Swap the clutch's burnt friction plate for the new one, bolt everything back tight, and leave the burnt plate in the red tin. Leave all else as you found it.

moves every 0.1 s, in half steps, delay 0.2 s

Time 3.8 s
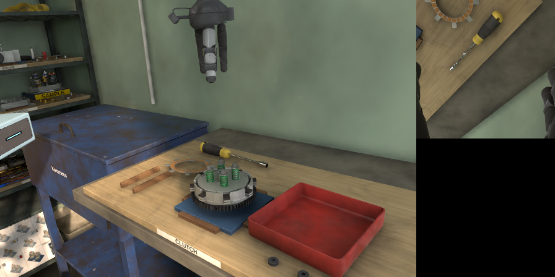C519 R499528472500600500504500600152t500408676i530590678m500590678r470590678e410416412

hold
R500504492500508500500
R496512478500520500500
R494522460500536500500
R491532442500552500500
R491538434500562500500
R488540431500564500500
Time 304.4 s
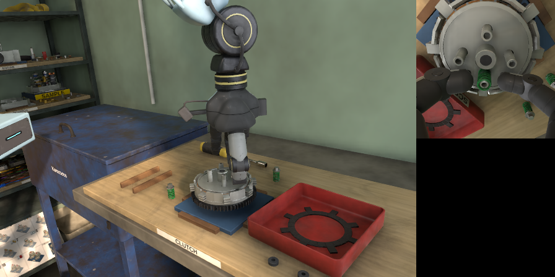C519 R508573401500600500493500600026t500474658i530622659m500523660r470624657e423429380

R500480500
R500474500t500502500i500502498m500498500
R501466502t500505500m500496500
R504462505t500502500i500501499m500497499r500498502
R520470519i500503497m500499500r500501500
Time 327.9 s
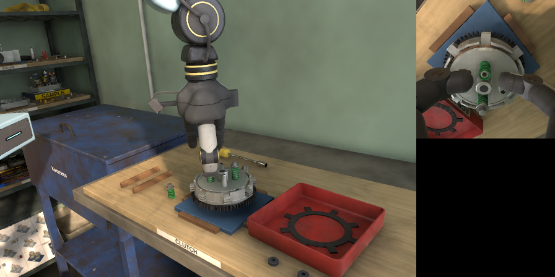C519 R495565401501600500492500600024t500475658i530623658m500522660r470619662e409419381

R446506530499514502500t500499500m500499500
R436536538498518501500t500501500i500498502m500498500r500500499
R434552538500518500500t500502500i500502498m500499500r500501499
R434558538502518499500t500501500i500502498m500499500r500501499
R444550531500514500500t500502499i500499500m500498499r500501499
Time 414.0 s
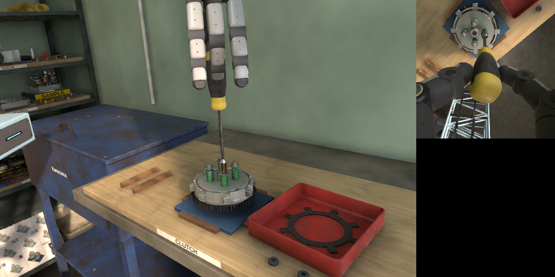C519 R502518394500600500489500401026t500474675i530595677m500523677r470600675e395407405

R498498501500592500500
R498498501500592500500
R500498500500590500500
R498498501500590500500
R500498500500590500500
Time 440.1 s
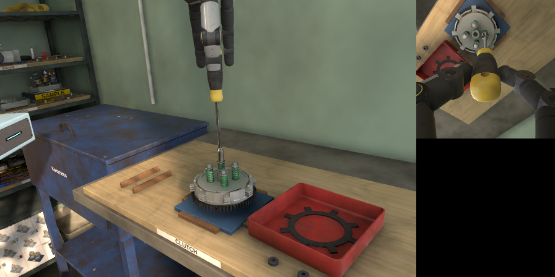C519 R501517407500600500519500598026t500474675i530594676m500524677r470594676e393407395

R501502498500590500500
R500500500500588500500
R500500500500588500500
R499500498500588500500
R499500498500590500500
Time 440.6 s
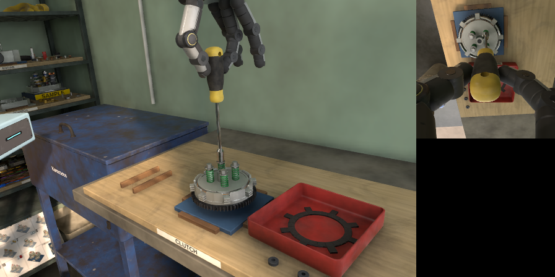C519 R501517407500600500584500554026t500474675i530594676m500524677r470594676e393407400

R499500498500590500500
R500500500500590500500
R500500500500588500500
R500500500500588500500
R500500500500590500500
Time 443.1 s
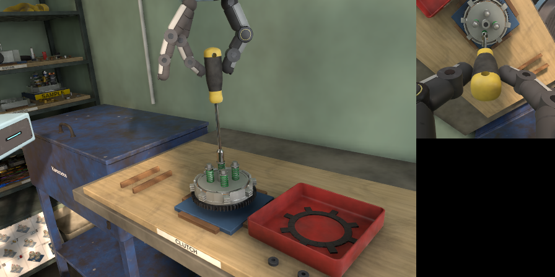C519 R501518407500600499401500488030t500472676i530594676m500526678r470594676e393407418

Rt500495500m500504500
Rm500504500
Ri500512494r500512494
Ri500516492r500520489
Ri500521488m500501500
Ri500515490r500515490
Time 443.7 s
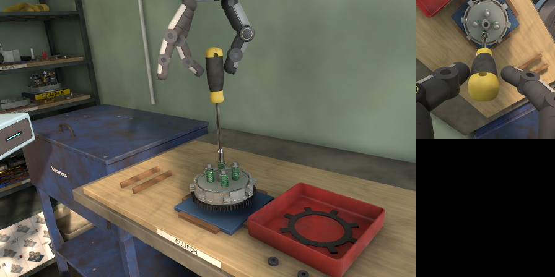C519 R501518407500600499401500488039t500468676i530601673m500530678r470601673e393407418

Ri500512490r500511491
Ri500508493r500509493
R500500500500498500500
R500500500500470500500r500503498
R500500500500436500500
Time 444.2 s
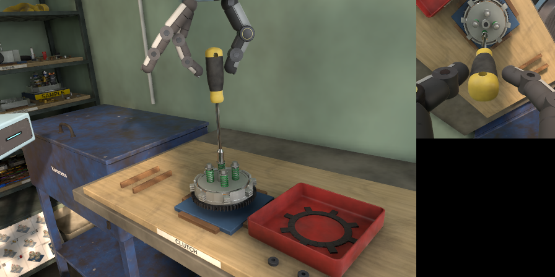C519 R501518407500600499401500487040t500467676i530622658m500530678r470623658e393407418

R501500498500414500500
R502498499500410500500r500501499
R502498499501410502500
R500500500501410502500
R500500500500410500500
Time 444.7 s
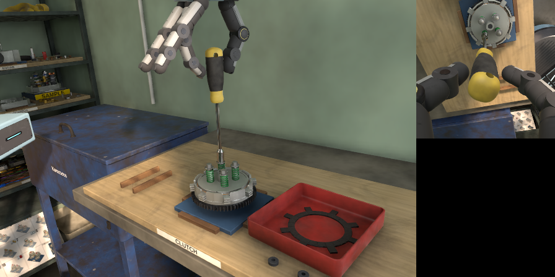C519 R501518407500600499427500432040t500467676i530624657m500530678r470623658e393407414

R500500500502410499500
R500498500502410499500
R502500499500410500500
R500500500500410500500
R500500500500410500500
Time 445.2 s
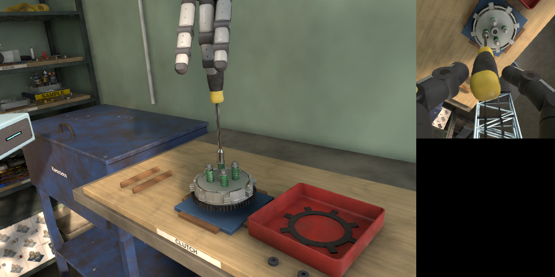C519 R501518407500600500500500400040t500467676i530624657m500530678r470623658e393407410

R500500500500410500500
R500500500500410500500
R500500500500410500500
R500500500500410500500
R500500500500410500500
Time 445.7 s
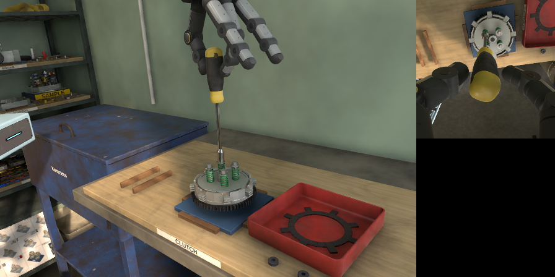C519 R501518407500600500573500432040t500467676i530624657m500530678r470623658e393407406

R500500500500410500500
R500500500500410500500
R500500500500410500500
R500500500500410500500
R500500500501410502500
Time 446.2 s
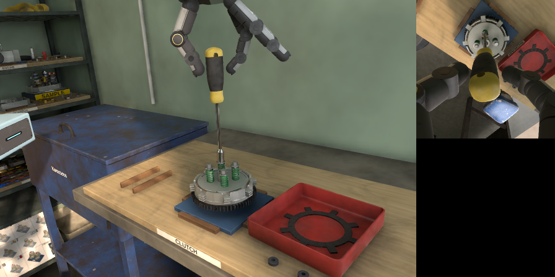C519 R501518407500600500600500507040t500467676i530624657m500530678r470623658e393407402

R499500502501410502500
R500500500500410500500
R500500500500410500500
R500500500500410500500
R500500500500410500500
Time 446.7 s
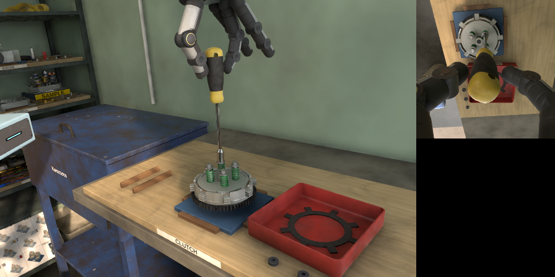C519 R501518408500600500563500578040t500467676i530624657m500530678r470623658e394407398

R498500501500410500500e501502475
R498500501500410500500
R500500500500410500500
R500500500500410500500
R498500501500410500500
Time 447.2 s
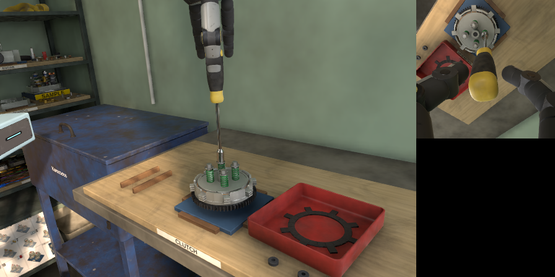C519 R501518407500600500486500599040t500467676i530624657m500530678r470623658e394408392

R499500498500410500500
R499500498500410500500t500502500m500498500
R500500500500410500500t500505500m500495500
R498500499500412500500m500492500
R498500499500440500500t500505500m500496500
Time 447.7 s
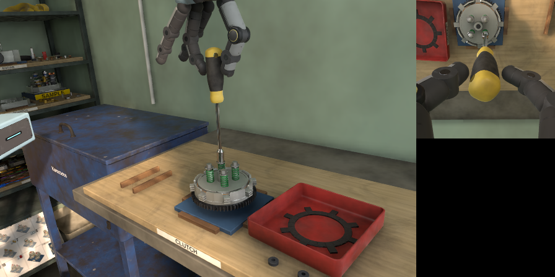C519 R501518407500600500418500557039t500468676i530624657m500530678r470623658e394409386

R499500498500474500500t500505500m500496500
R501500502t500504499i500500501m500495498r500501499
Rt500508497i500494505m500486495r500497502
R500500500500504500500t500513495i500493506m500478491r500493505
R500500500500530500500i500490508m500479492r500491507
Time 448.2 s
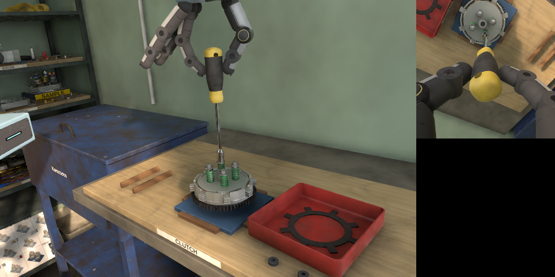C519 R501518407500600500403500525029t500472676i530625657m500525678r470623659e394409384

R500498500500564500500t500513496i500494505m500478493r500494505
R498498501500586500500i500496503r500497502
R500500500500592500500i500498501r500499501
R500500500500590500500i500498501m500479492
R500500500500590500500r500497502
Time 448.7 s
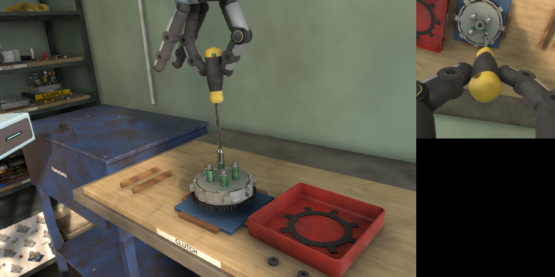C519 R501518407500600500425500566027t500473675i530610669m500524678r470609669e394408388

R500500500500590500500i500495503r500498501
R500500500500590500500
R500500500500590500500i500495503r500498501
R500500500500590500500i500496502r500496502
R500500500500590500500
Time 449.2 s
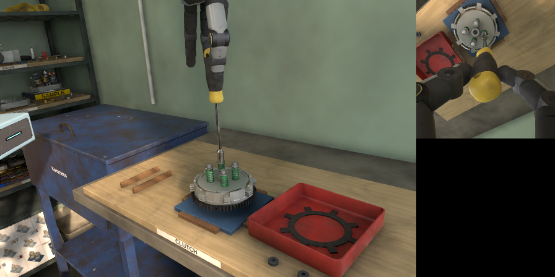C519 R501518408500600500497500600027t500473675i530605672m500524678r470607671e394407394

R501500498500590500500i500497501r500496502
R499500498500592500500i500497501r500496502
R500500500500592500500i500496502r500496502
R500500500500590500500i500496502r500496502
R500500500500590500500
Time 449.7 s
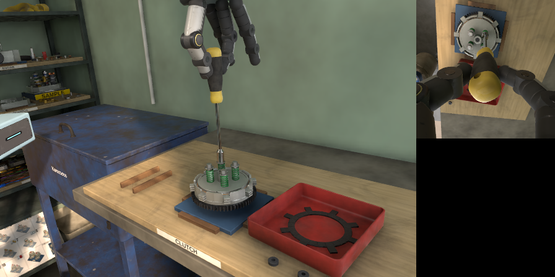C519 R501518407500600500571500570027t500473675i530599674m500524677r470601674e393407399

R499500498500590500500i500497501r500497501
R499500498500590500500
R500500500500590500500
R499500498500590500500r500498501
R500498500500590500500
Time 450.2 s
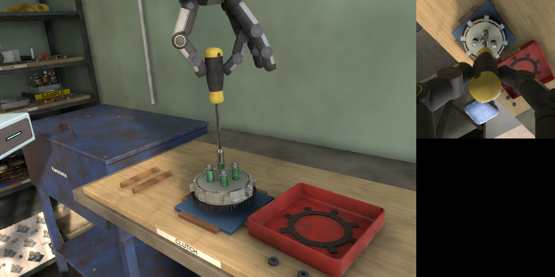C519 R501518407500600500600500496027t500473675i530595676m500524677r470596676e393407403

R500498500500590500500
R500500500500590500500
R498500499500590500500
R498500499500590500500
R500498500500590500500
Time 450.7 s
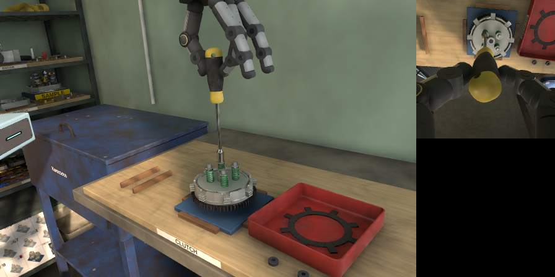C519 R501518407500600500566500425027t500473675i530595676m500524677r470595676e393407408

R500500500500592500500
R500500500500592500500
R498498501500590500500
R500498500500590500500e498500509
R498498501500590500500
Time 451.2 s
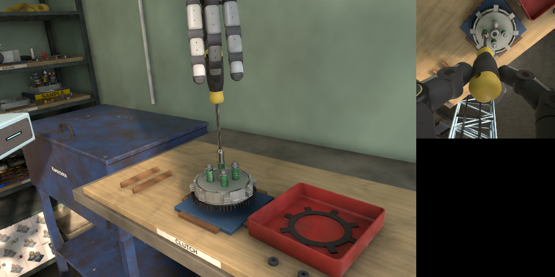C519 R501518407500600500489500401027t500473675i530595676m500524678r470595676e393407412

R498498501500590500500
R500500500500590500500
R500500500500590500500
R500498500500590500500
R498498501500588500500t500512496m500482494
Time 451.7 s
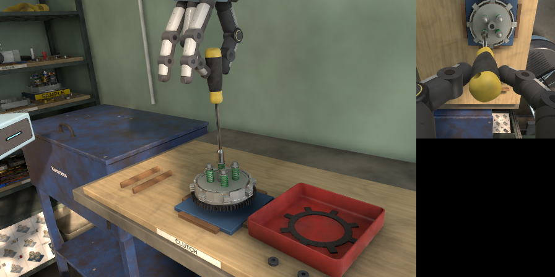C519 R501518407500600500420500440027t500473675i530595676m500524677r470595676e393407416

R500498500500562500500t500505499m500492498
R500498500t500499500m500500501
Rm500501500
R500500500
Rt500499500m500500499
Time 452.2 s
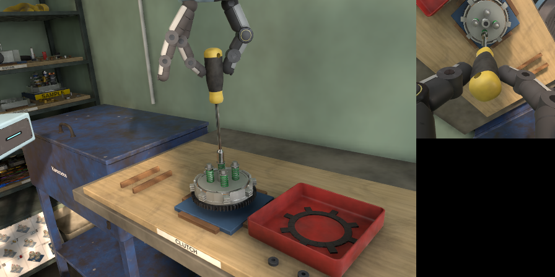C519 R501518407500600500401500488030t500472676i530595676m500525678r470595676e394407418

Rt500498499m500502499
Rt500495499m500504499
Rt500496500
Rt500498500i500511494m500503500r500511494
Ri500519489m500502501r500517491
Ri500520488r500520488
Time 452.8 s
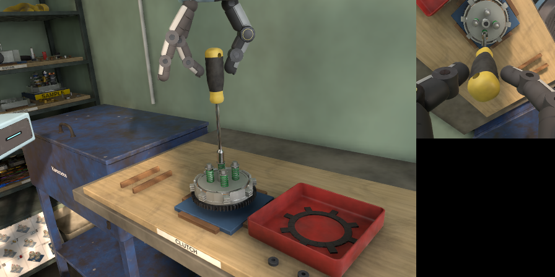C519 R501518407500600500401500487039t500467675i530597675m500529677r470597676e394407418

Ri500518488r500516489
Ri500511492r500513490
Ri500508494r500509492
Ri500505496r500506495
R500500500500472500500
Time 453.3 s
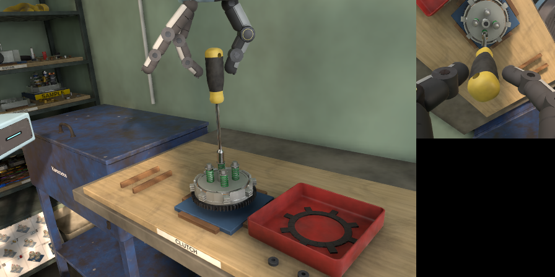C519 R501518407500600500401500487040t500467675i530622660m500531678r470621660e394407418

R500500500500436500500
R499500498500414500500
R500498500500410500500
R502498499500410500500
R502498499500410500500
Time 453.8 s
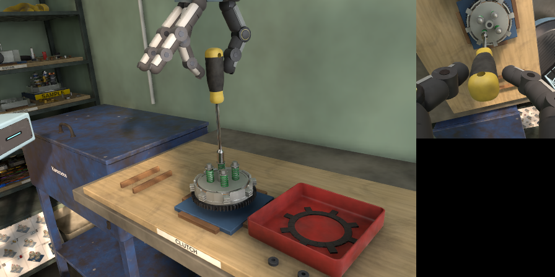C519 R501518407500600500422500438040t500467675i530625657m500531678r470625657e394407415

R500500500500410500500
R500500500500410500500
R500500500500410500500
R502500499502410499500
R500500500502410499500
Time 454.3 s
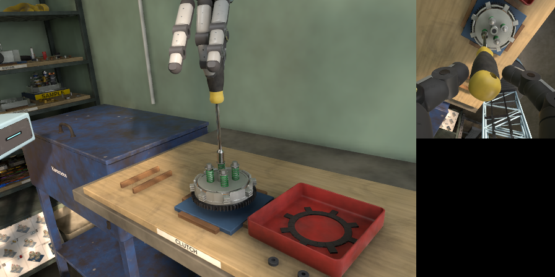C519 R501518407500600500492500400040t500467675i530625657m500531678r470625657e394407411

R500500500500410500500
R500500500500410500500
R500500500500410500500
R499500498500410500500
R500500500500410500500
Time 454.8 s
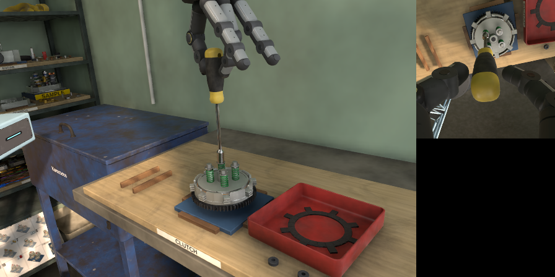C519 R501518407500600500567500426040t500467675i530625657m500531678r470625657e393407407

R501500502500410500500
R500500500500410500500
R500500500500410500500
R501500502500410500500
R500500500500410500500
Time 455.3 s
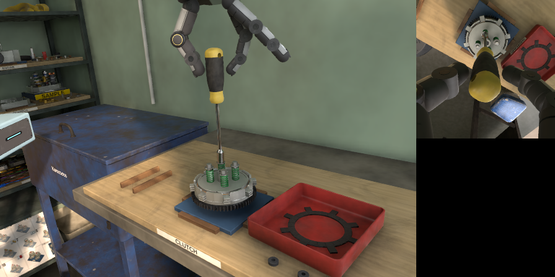C519 R501518407500600500600500499040t500467675i530625657m500531678r470625657e393407403

R498500501500410500500
R498500501500410500500
R500500500500410500500
R500500500501410502500
R500498500500410500500
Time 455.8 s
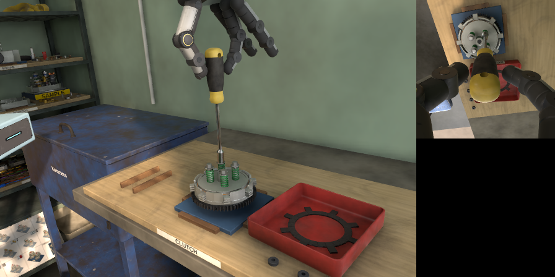C519 R501518407500600500569500572040t500467675i530625657m500531678r470625657e393407399

R500500500500410500500e501502475
R498500501500410500500
R499500498500410500500
R500500500500410500500
R498500501500410500500
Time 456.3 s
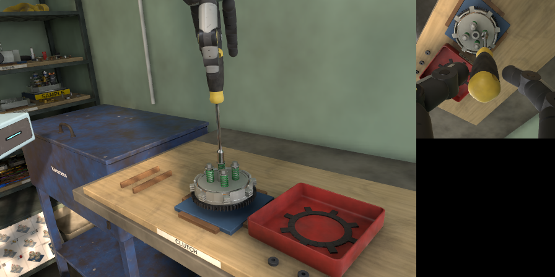C519 R501518407500600500494500600040t500467675i530625657m500531678r470625657e394408393

R500500500500410500500
R499500498500410500500
R499500498500410500500t500501501m500497500
R498500501500410500500t500505501m500495500
R500500500500412500500t500508500m500495500
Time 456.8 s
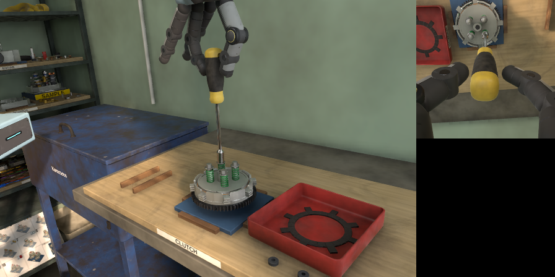C519 R501518407500600500423500564040t500467675i530625657m500530678r470625657e394409387

R500500500500440500500t500505500m500495500
R499500498500474500500t500505500m500495500
Rt500502499m500497499
Rt500507498i500498502m500490497r500496503
R500500500500504500500t500512496i500494505m500482493r500493506
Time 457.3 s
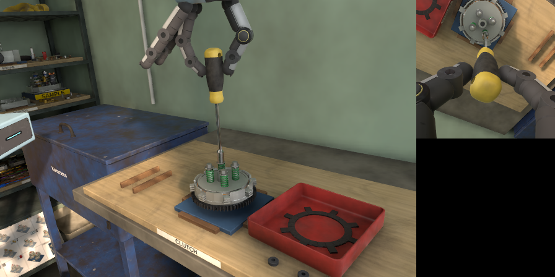C519 R501518407500600500403500525029t500473676i530625657m500525679r470625657e394409384

R500500500500530500500t500514495i500491508m500478492r500493506
R500500500500564500500t500515495i500492507m500478492r500492506
R500500500500586500500i500492506r500492506
R500500500500592500500i500492506r500492506
R500500500500590500500i500494504r500492505
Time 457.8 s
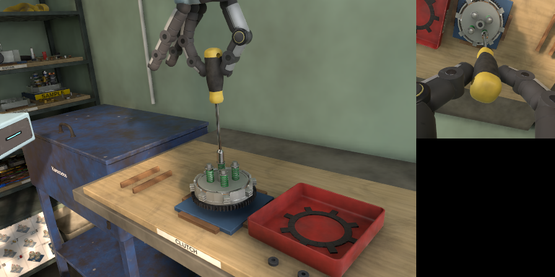C519 R501518407500600500420500559025t500475675i530615666m500523678r470614665e394409387

R500500500500590500500r500492505
R500500500500590500500r500492505
R500500500500590500500i500497502r500492504
R500500500500590500500i500495503r500494503
R500500500500590500500
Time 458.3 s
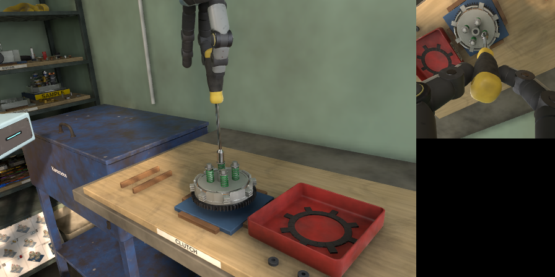C519 R501518407500600500489500599025t500475675i530608670m500523678r470602673e394408393

R500500500500590500500i500498501r500496502
R500500500500590500500i500498501r500496502
R502498499500592500500
R500498500500592500500
R499500498500590500500i500498501r500498500
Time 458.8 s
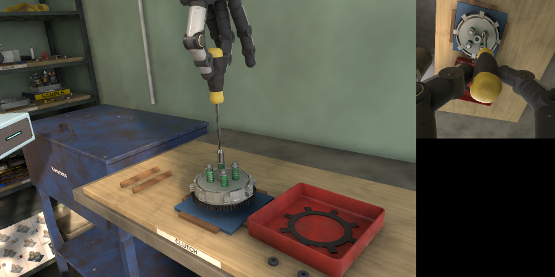C519 R501518407500600500565500576025t500475675i530603673m500523678r470596676e394407398

R499500498500590500500
R499498498500590500500
R500498500500590500500
R500500500500590500500i500498501
R499500498500590500500
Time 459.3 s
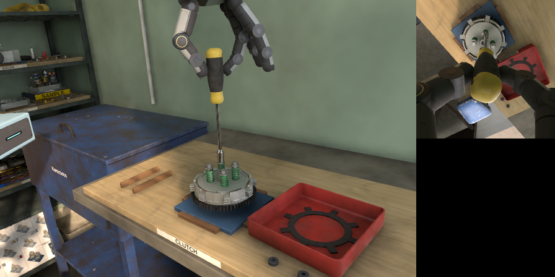C519 R501518407500600500600500504025t500475675i530601674m500523678r470594676e393407403

R499498498500590500500
R498498501500590500500
R500500500500590500500
R500500500500590500500
R500498500500590500500
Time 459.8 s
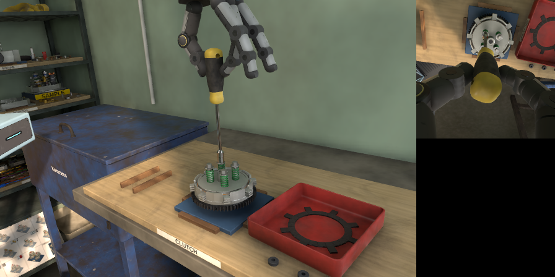C519 R501518407500600500572500430025t500475675i530600675m500523678r470594676e393407407

R498498501500590500500
R498498499500592500500
R498498499500592500500
R500500500500590500500e500500508
R500498500500590500500
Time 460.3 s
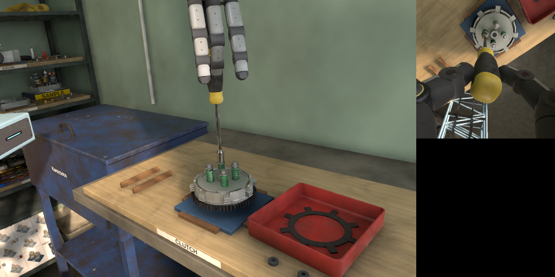C519 R501518407500600500497500400025t500475675i530600675m500523678r470594676e393407411

R499498498500590500500
R498500501500590500500
R499498502500590500500
R500498500500590500500
R500498500500590500500
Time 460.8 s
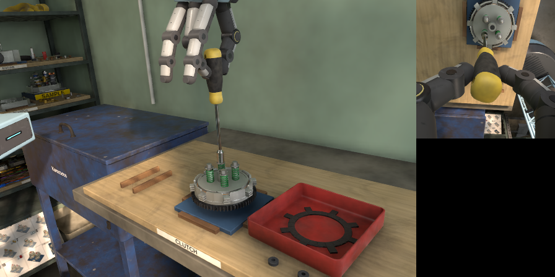C519 R501518407500600500425500433025t500475675i530600675m500523678r470594676e393407415

R500498500500588500500t500512496i500499500m500482493
R499500502500562500500t500505499m500492498
Rt500499500i500501500m500500501
Ri500501500m500501500
Rt500499500
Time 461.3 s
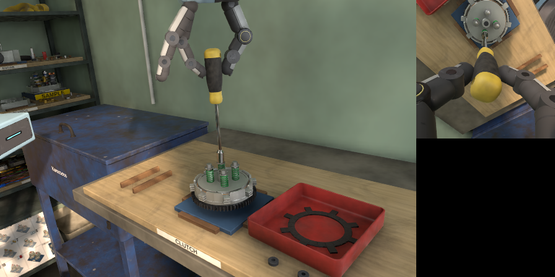C519 R501518407500600500401500488027t500474676i530599675m500524678r470594676e394407418

R502500499500500500500m500501499
Rt500498500i500501499m500502500r500502499
Rt500494500i500507496m500505500r500509496
Rt500494500i500514491m500505500r500519490
Ri500518487r500517490
Ri500514490r500516489
Ri500512491r500513491
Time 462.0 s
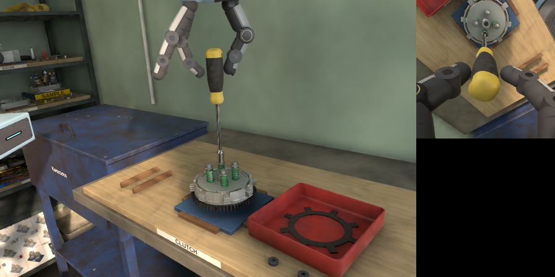C519 R501518407500600500401500488039t500468676i530609669m500530678r470607670e394407418

Ri500507494r500511492
Ri500504496
Rr500502498
Ri500503497r500502498
Ri500503497
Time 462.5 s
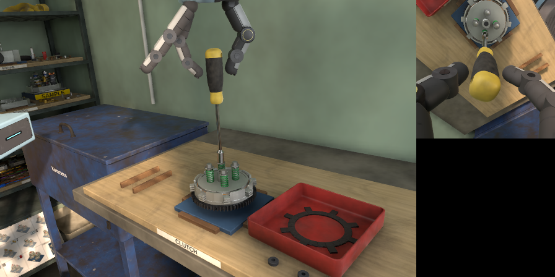C519 R501518407500600500401500487041t500467676i530620661m500531678r470623659e394407418

Ri500503497
R498500501500498500500
R499500498500470500500i500506494
R499500498500436500500r500503497
R501498498500414500500
R501498502500410500500
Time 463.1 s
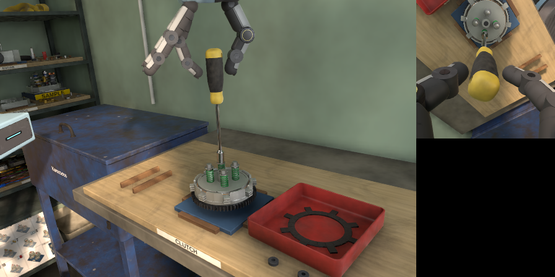C519 R501518407500600500404500473041t500467676i530618663m500531678r470622659e394407417

R500498500500410500500
R500500500500410500500
R502500499500410500500
R502500499500410500500
R500500500500410500500
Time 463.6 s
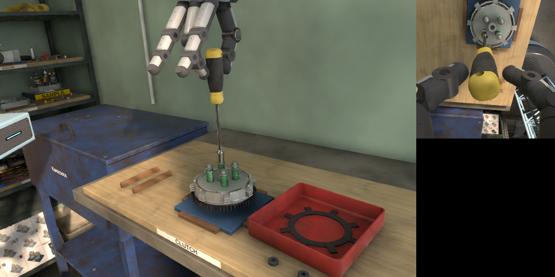C519 R501518407500600500453500412041t500467676i530619662m500531678r470622659e394407413

R500500500500410500500
R500500500500410500500
R500500500502410499500
R500500500502410499500
R500498500500410500500
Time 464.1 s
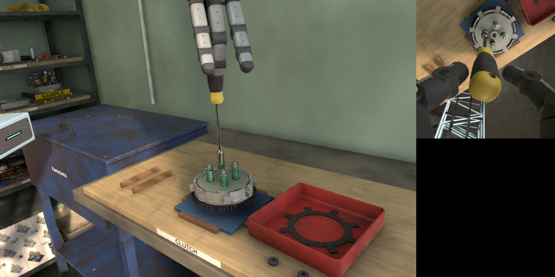C519 R501518407500600500532500405041t500467676i530619662m500531678r470622659e394407408

R500500500500410500500
R500500500500410500500
R500500500500410500500
R500500500500410500500
R501500502500410500500
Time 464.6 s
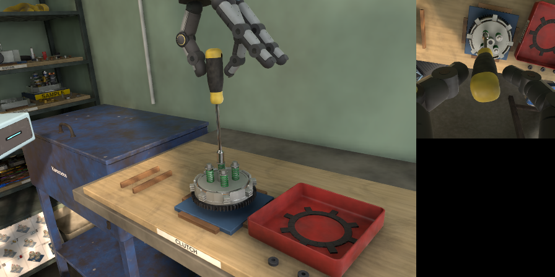C519 R501518407500600500591500459041t500467676i530619662m500531678r470622659e394407404

R500500500500410500500
R500500500500410500500
R498500501500410500500
R498500501500410500500
R500500500498410501500
